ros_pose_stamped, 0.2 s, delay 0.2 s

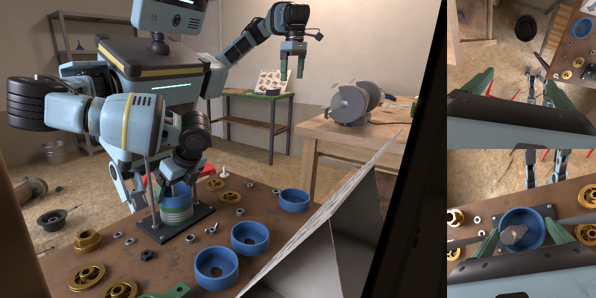R 425 -213 90, -49 0 -87, -1 100 1, 94. L 455 335 349, 0 0 -100, 0 -100 0, 110. Base. Camera 935 -556 422, -65 68 -34, 73 68 -2
right_pose: {position: {x: 0.4249, y: -0.2131, z: 0.0898}, orientation: {x: 0.008, y: -0.968, z: -0.003, w: 0.252}}
right_gripper: {position: 0.0943}
left_pose: {position: {x: 0.4552, y: 0.3349, z: 0.3493}, orientation: {x: -1.000, y: 0.000, z: 0.000, w: 0.000}}
left_gripper: {position: 0.1100}
base: {forward: 0.0000, left: 0.0000, turn_left: 0.000}

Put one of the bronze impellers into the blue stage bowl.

right_pose: {position: {x: 0.4248, y: -0.2130, z: 0.1076}, orientation: {x: 0.007, y: -0.968, z: 0.000, w: 0.249}}
base: {forward: -0.0002, left: -0.0001, turn_left: 0.000}
